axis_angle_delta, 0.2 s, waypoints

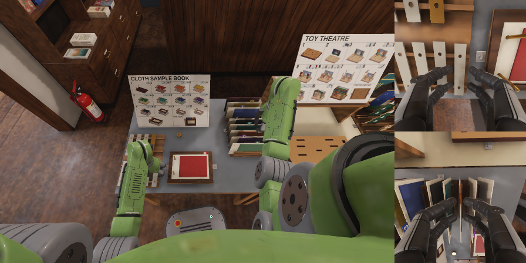R 454 -387 971, 0 0 -100, -99 16 0, 12, tips 18 -15 147, 18 14 146, -18 14 146, -18 -14 147. L 364 153 843, 0 0 -100, -19 -98 0, 29, tips 18 22 147, 18 -22 146, -18 -22 147, -18 22 147. Base. Head -10 60. Camera 98 -12 1647, 49 -9 -87, -17 -98 0

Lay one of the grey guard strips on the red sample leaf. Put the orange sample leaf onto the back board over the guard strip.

right position: -0.1 0.0 -1.5; gripper: 1.2; index: 0.0 0.0 0.0; middle: 0.0 0.0 0.0; ring: 0.0 0.0 0.0
left position: 0.1 0.0 -1.0; rotation: 0.02 0.19 -0.98 0.3; thumb: 0.0 0.0 0.0; index: 0.0 0.0 0.0; middle: 0.0 0.0 0.0; ring: 0.0 0.0 0.0
base: 0.0 0.0 0.0
